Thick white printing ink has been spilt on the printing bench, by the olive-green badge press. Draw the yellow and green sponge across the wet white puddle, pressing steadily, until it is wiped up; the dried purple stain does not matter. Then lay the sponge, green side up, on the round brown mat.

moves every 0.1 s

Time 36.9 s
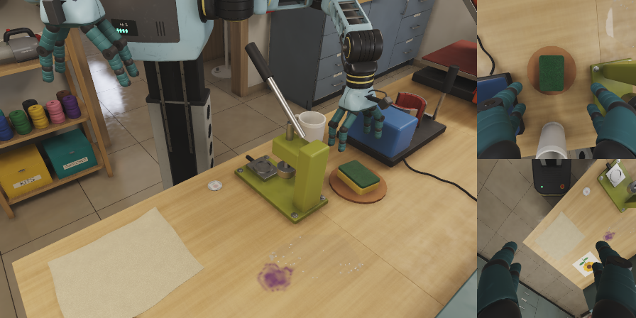C539 R439563382500600500599500487112t519434631i519566631m481566631r481434631e382523431 L572625424508598485411500454100t519558631i519442631m481443631r481558631e559558508

L498495501
hold
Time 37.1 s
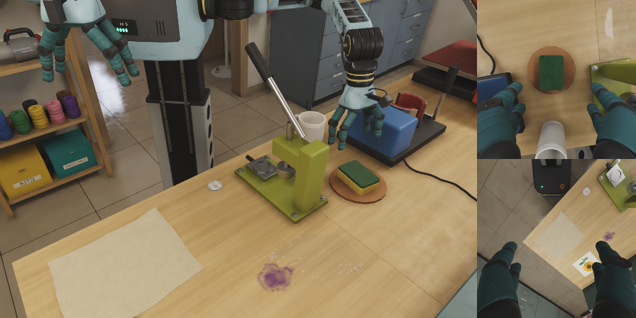C539 R439563382500600500599500488112t519434631i519566631m481566631r481434631e381522431 L572625424508599485411500454100t519558631i519442631m481443631r481558631e558558508

hold
hold
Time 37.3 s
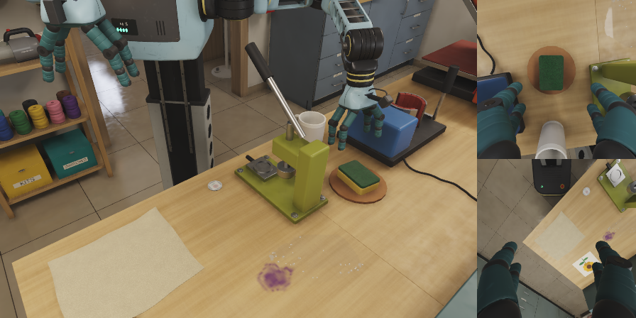C539 R439563382500600500599500488112t519434631i519566631m481566631r481434631e381522431 L572625424508599485411500454100t519558631i519442631m481443631r481558631e559558508

hold
hold
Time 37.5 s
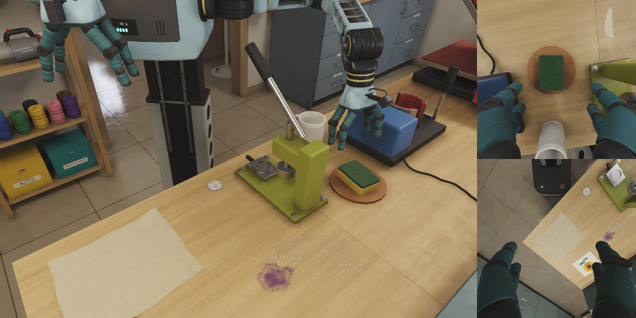C539 R439563382500600500599500488112t519434631i519566631m481566631r481434631e381522431 L572625424508599485411500454100t519558631i519442631m481443631r481558631e559558508

hold
hold
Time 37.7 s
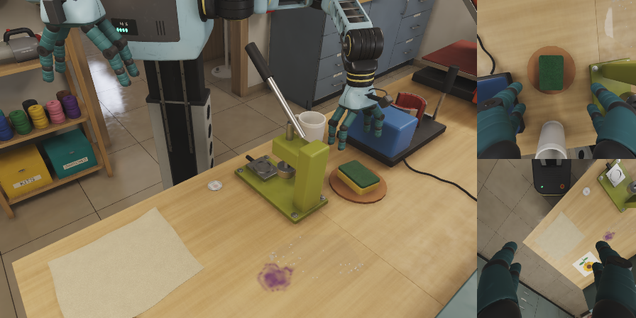C539 R439563382500600500599500488112t519434631i519566631m481566631r481434631e381522431 L572625424508599485411500454100t519558631i519442631m481443631r481558631e559558508

hold
hold
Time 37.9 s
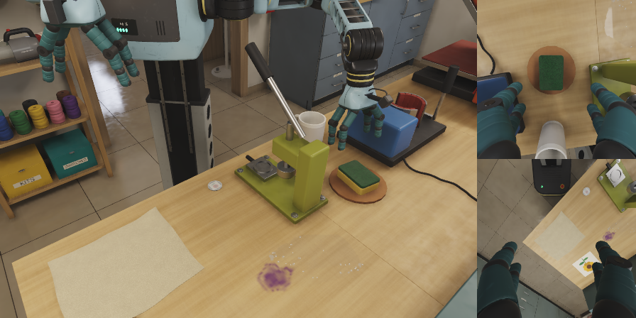C539 R439563382500600500599500488112t519434631i519566631m481566631r481434631e381522431 L572625424508599485411500454100t519558631i519442631m481443631r481558631e559558508

hold
hold
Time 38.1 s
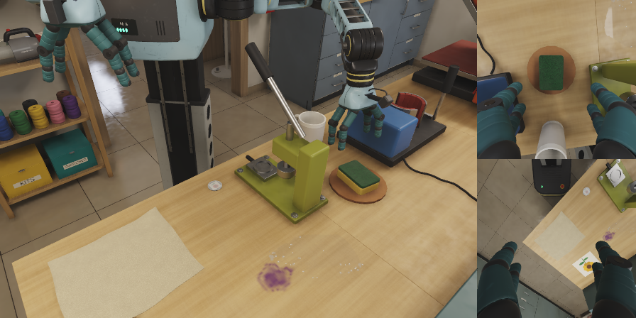C539 R439563382500600500599500488112t519434631i519566631m481566631r481434631e381522431 L572625424508599485411500454100t519558631i519442631m481443631r481558631e559558508

hold
hold
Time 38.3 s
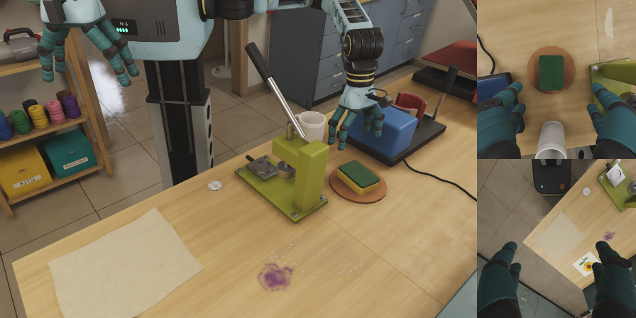C539 R439563382500600500599500488112t519434631i519566631m481566631r481434631e381522431 L572625424508599485411500454100t519558631i519442631m481443631r481558631e559558508

hold
hold
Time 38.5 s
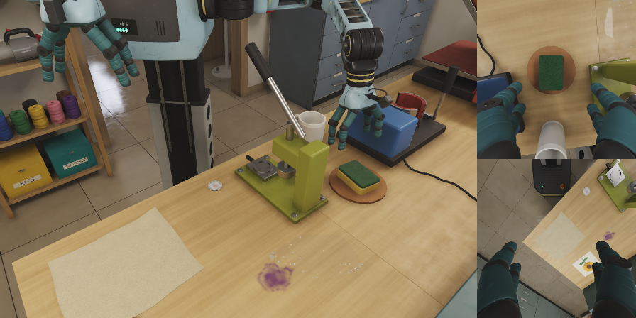C539 R439563382500600500599500488112t519434631i519566631m481566631r481434631e381522431 L572625424508599485411500454100t519558631i519442631m481443631r481558631e559558508

done
